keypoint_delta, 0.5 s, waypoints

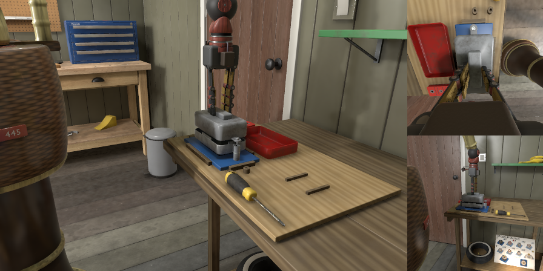R 47 223 846, -1 100 0, -89 0 -45, 31. Base. Camera 377, 0 34 94, 100 0 0

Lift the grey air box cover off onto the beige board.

R503465492492501497509501505 B500500500
